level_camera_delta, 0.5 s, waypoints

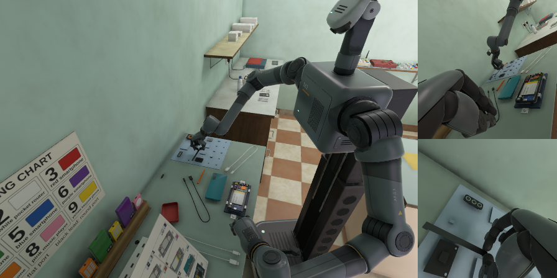R -80 828 1003, 12 99 -3, -85 12 51, 0, tips 17 35 108, 25 55 109, 6 44 65, -13 42 58. L 99 706 409, -10 90 43, 38 43 -82, 0, tips 16 -41 123, 24 -52 125, 6 -51 124, -13 -52 121. Base. Camera 1687, -2 60 80, 100 3 0

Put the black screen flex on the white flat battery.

R570500400500499499500t501504498i500496498m500500500r500500500 L499501500500500500501t501497500i500502499m500501500r500500500 B500500500
